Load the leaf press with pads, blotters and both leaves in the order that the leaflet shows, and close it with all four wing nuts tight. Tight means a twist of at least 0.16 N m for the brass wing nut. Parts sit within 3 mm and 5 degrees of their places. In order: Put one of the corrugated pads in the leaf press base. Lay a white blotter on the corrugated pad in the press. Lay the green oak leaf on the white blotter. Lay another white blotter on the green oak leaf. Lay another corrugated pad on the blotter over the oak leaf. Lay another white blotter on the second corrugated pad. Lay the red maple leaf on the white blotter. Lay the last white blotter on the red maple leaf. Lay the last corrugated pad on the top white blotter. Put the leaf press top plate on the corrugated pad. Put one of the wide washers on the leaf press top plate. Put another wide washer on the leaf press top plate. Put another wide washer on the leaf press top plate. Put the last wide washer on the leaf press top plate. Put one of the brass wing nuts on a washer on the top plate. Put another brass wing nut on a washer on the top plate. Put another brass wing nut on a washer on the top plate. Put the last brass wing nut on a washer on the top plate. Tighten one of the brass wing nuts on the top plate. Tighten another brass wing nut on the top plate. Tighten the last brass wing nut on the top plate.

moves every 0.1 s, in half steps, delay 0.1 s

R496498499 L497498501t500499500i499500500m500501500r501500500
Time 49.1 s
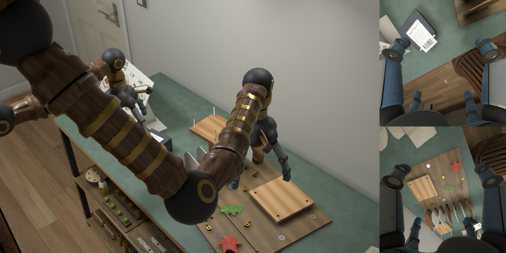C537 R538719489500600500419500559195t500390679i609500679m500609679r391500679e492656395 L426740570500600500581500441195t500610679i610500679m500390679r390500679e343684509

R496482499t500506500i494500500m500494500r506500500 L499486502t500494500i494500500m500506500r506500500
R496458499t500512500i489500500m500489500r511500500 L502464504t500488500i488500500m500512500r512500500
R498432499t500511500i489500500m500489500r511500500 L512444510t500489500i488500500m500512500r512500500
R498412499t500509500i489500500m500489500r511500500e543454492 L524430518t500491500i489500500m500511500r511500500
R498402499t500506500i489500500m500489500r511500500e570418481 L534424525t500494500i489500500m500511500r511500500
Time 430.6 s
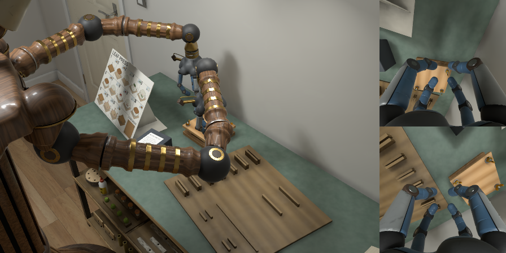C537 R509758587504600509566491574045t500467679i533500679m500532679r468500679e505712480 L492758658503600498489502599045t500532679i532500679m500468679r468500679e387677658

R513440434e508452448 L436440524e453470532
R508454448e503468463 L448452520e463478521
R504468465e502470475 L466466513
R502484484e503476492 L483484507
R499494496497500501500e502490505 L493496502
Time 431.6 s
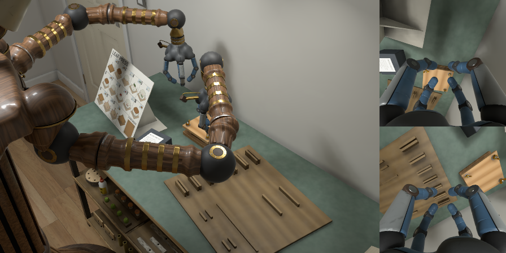C537 R512746573503600508566492574046t500467679i533500679m500532679r468500679e507698465 L479746663503600497489503599045t500532679i533500679m500468679r467500679e372668667

hold
hold
hold
hold
hold
hold
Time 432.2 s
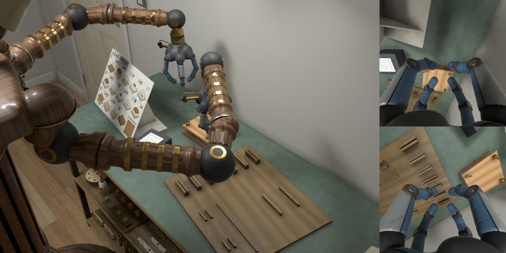C537 R512746573503600508566492574046t500467679i533500679m500532679r468500679e507698465 L479746663503600497489503599045t500532679i533500679m500468679r467500679e372668667

hold
hold
hold
hold
hold
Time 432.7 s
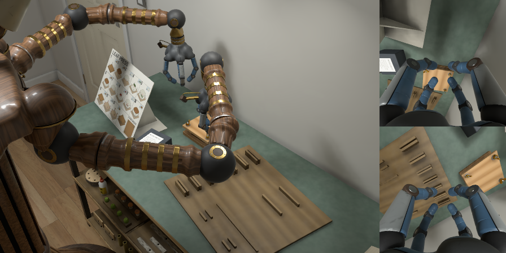C537 R512746573503600508566492574046t500467679i533500679m500532679r468500679e507698465 L479746663503600497489503599045t500532679i533500679m500468679r467500679e372668667

done
